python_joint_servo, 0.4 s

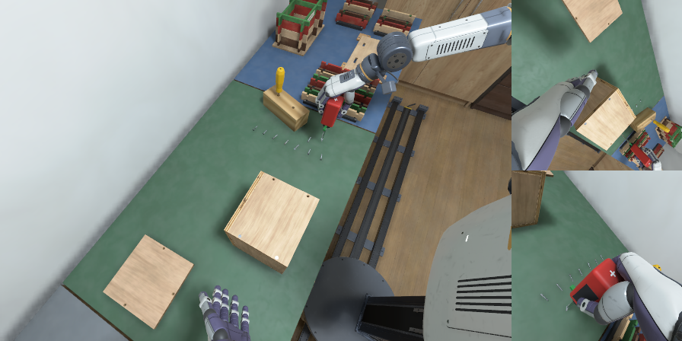R joints 39 95 -58 118 88 -33 -1, 439 -391 181, -1 5 -100, 91 41 1, 33, tips 28 24 124, 19 74 126, 3 68 124, -12 65 122, -28 67 110. L joints 27 81 -34 133 93 -44 130, 432 169 289, 19 -97 -15, -36 -21 91, 28, tips 55 -104 75, 26 -140 101, 5 -153 102, -18 -145 98, -40 -123 85. Torso joints 799. Base. Camera 376 175 773, 26 -40 -88, -87 -49 -3
right.servo_j([0.679, 1.667, -1.014, 2.059, 1.540, -0.583, -0.011])
right.gripper.move(0.033)
right.move_thumb(0.028, 0.024, 0.124)
right.move_index(0.019, 0.074, 0.126)
right.move_middle(0.003, 0.068, 0.124)
right.move_ring(-0.012, 0.065, 0.122)
right.move_little(-0.028, 0.067, 0.110)
left.servo_j([0.469, 1.409, -0.598, 2.323, 1.622, -0.764, 2.266])
left.gripper.move(0.028)
left.move_thumb(0.055, -0.104, 0.075)
left.move_index(0.026, -0.140, 0.101)
left.move_middle(0.005, -0.153, 0.102)
left.move_ring(-0.018, -0.145, 0.098)
left.move_little(-0.040, -0.123, 0.085)
torso.move(0.799)
base.move(0.000, 0.000, 0.000)

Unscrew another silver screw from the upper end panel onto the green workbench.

right.servo_j([0.695, 1.633, -0.978, 2.139, 1.409, -0.648, 0.164])
right.gripper.move(0.018)
right.move_thumb(0.025, 0.062, 0.108)
right.move_index(0.019, 0.048, 0.118)
right.move_middle(0.004, 0.058, 0.120)
right.move_little(-0.028, 0.067, 0.109)
left.servo_j([0.467, 1.413, -0.598, 2.325, 1.625, -0.760, 2.264])
left.move_index(0.027, -0.143, 0.097)
